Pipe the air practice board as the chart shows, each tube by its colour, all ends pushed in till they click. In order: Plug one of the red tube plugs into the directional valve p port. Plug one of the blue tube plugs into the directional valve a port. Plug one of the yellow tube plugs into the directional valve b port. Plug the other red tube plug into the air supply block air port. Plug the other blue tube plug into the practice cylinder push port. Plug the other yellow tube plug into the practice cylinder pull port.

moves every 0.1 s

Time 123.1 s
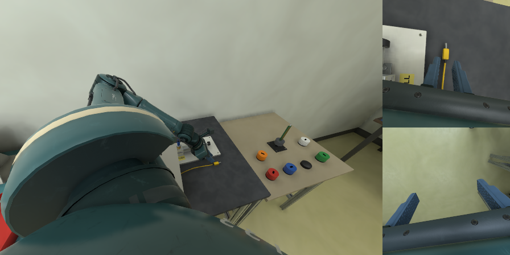C541 R624564156500600499442501582110e597518226 L528638345556582503514493401024e435548344 E555541

L519525500499501510500
L514523500499500506500
L508518500499500502500
L503511500
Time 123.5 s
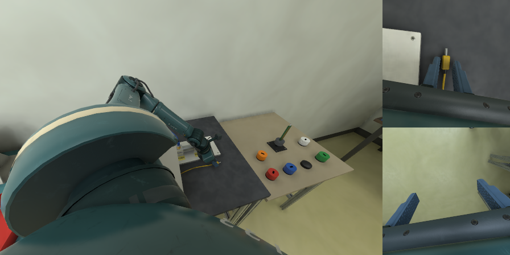C541 R624564156500600499442501582110e597518226 L533647345550586501514493401024e448551349 E555541

L502507500
L501503500
hold
hold
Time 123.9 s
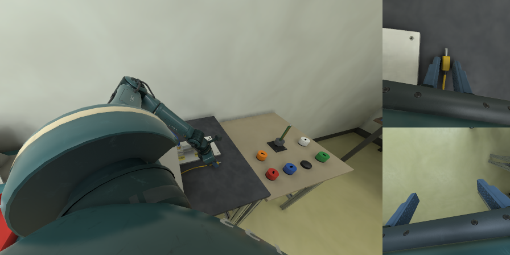C541 R624564156500600499442501582110e597518226 L534648345550586501514493401024e449552350 E555541

L500502500500500500476
hold
hold
hold
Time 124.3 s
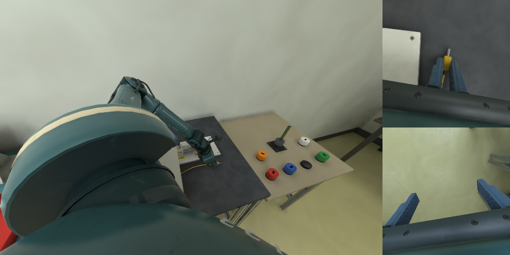C541 R624564156500600499442501582110e597518226 L534648345550586501514493401013e449552350 E555541

hold
hold
L500495500500500501500
L499483501499501503500
L496470506499503511500
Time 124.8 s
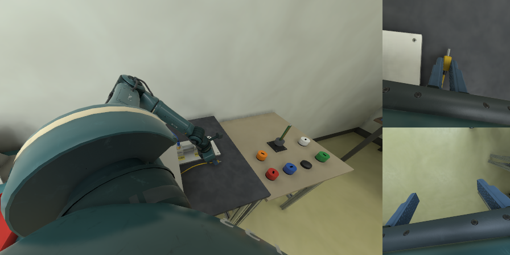C541 R624564156500600499442501582110e597518226 L533645345549587501514493401013e448550349 E555541

L492462509499507522500e502488501
L487460512499510530500e514488505
L481463516499511534500e526487508
Re499500500 L478467520500511534500e534486508
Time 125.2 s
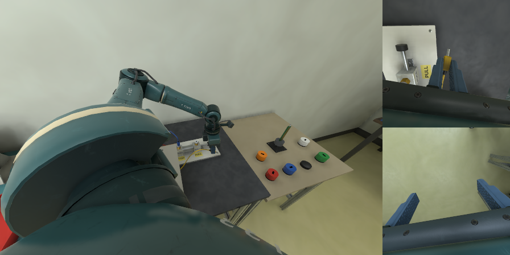C541 R624565156500600499442501582110e597519226 L527628351506600495502495400013e453546351 E555541

L476473522502511534500
L474478525504511535500
L474483525505511535500
L476488524506510534500
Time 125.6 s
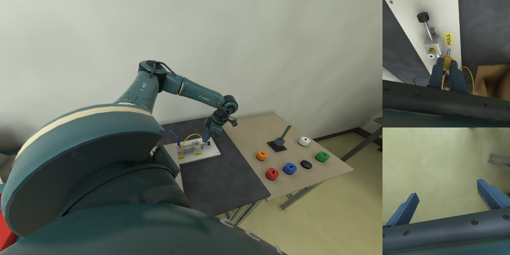C541 R624564156500600499442501582110e597518226 L517619360463593501490497401013e468540353 E555541

L478493522507510534500
L482499518508510532500
L486503514508510529500
L491504509507508523500
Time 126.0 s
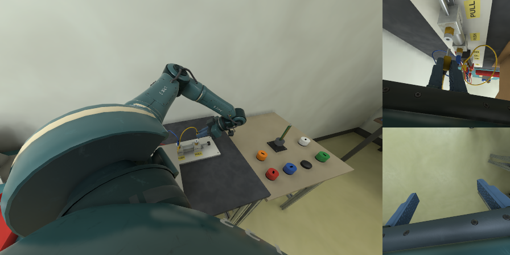C541 R624564156500600499442501582110e597518226 L509618368424562519476499403013e486543352 E555541

L496506504506506517500
L498505502504504511500
L499503501502502505500
hold
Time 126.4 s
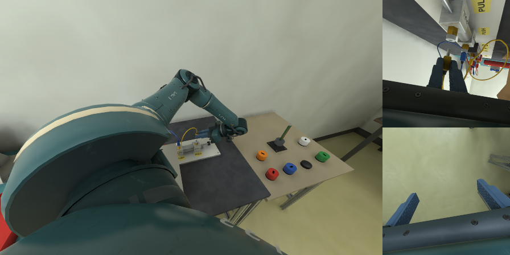C541 R624564156500600499442501582110e597518226 L508620368417550525471500404013e494547350 E555541

hold
hold
hold
hold
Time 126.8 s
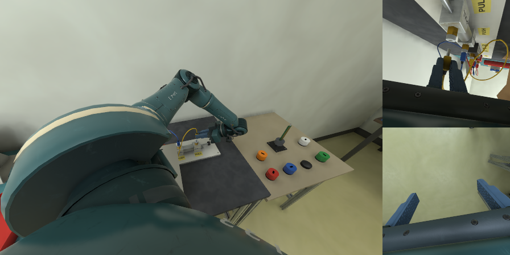C541 R624564156500600499442501582110e597518226 L508620369417550526471500404013e494547350 E555541

hold
hold
L500503500500500502500
L500506500501500504500
L500506500
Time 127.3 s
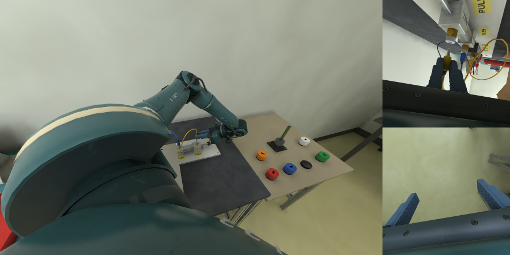C541 R624564156500600499442501582110e597518226 L508621369416547526471500404013e496548350 E555541

L500504501
L499503500
L500503500
L500502500
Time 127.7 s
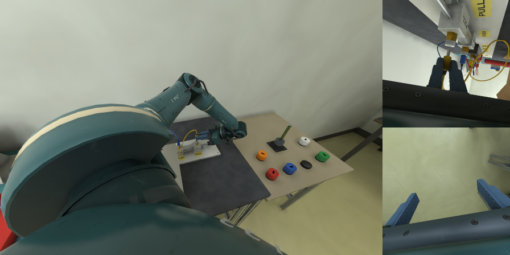C541 R624564156500600499442501582110e597518226 L508623369415547526471500404013e497549349 E555541

hold
hold
L500500500
L500501500
L500502500
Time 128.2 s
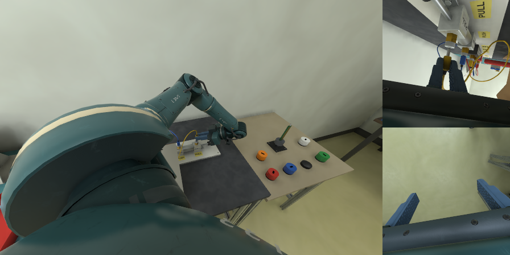C541 R624564156500600499442501582110e597518226 L508623369415547526471500404013e497550349 E555541

L500503500
L500504500
L500504500
L500504500
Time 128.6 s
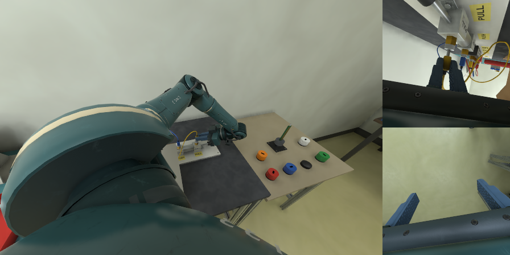C541 R624564156500600499442501582110e597518226 L508625369415546526471500404013e498551349 E555541

L500505500
hold
L499503500
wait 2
L499504500
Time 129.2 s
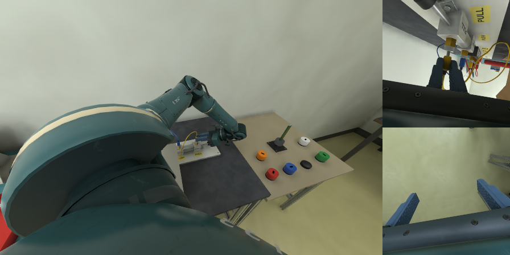C541 R624564156500600499442501582110e597518226 L508625369415546526471501404013e498551349 E555541

L500506500499500499500
L500507500
L500507500
L499508500499500498500
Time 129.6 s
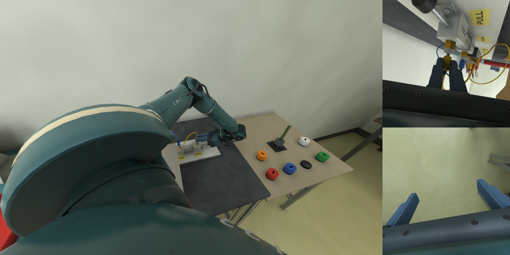C540 R624564156500600499442501582110e597518226 L508626369415546526471501404013e499552349 E555541

L499509500
L499510500
L500509500
hold
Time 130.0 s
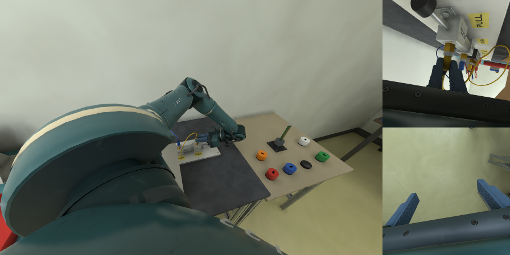C540 R624564156500600499442501582110e597518226 L508628369415547526471501404013e499553349 E555541

hold
hold
L499504500499501499500
L499501500499501500521
hold
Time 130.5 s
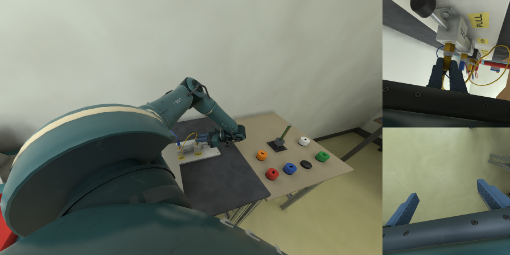C541 R624564156500600499442501582110e597518226 L508628369415546526471500404017e498552348 E555541

hold
L500499500
L502498499e504495499
L512492497e509494497
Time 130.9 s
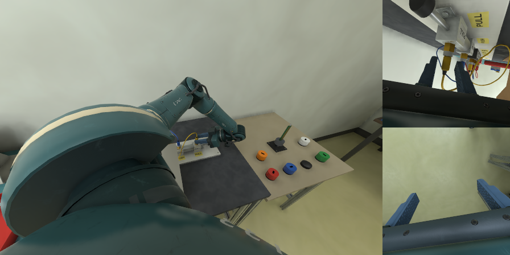C541 R624564156500600499442501582110e597518226 L508627369415547526471500404034e499552348 E555541

L523483493
L532472490
L537463489
Re500500500 L537457489e525475488
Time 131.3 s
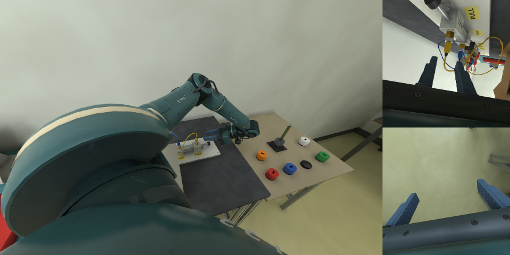C541 R624564156500600499442501582110e597518226 L518618365416547526470500404034e506547346 E555541

L533456490e528465484
L528458492e524465483
L522462493501499500500e521469483
L510476497e510480490
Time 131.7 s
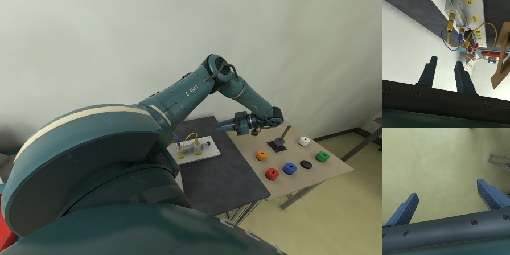C541 R624564156500600499442501582110e597518226 L533598361416547526471500404034e516533339 E555541

L501489500e502490497
L497497501e498497501
hold
L500500500
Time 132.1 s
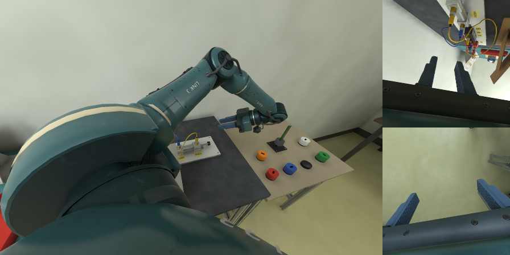C541 R624564156500600499442501582110e597518226 L533595361415547526471500404034e516530338 E555541

hold
hold
hold
hold
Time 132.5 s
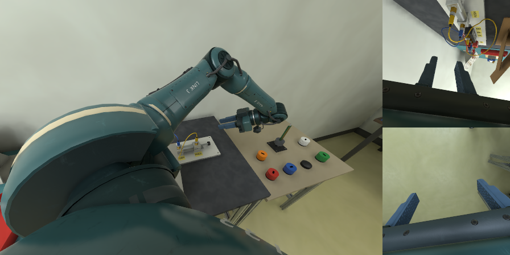C541 R624564156500600499442501582110e597518226 L533595361415547526471500404034e516530338 E555541

hold
hold
hold
hold
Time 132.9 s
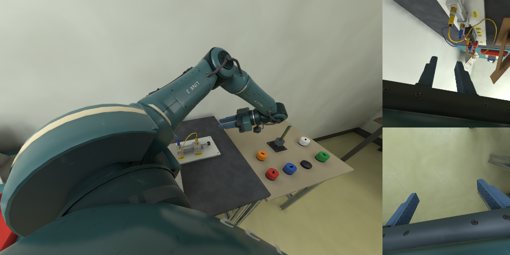C541 R624564156500600499442501582110e597518226 L533595361415547526471500404034e516530338 E555541

done
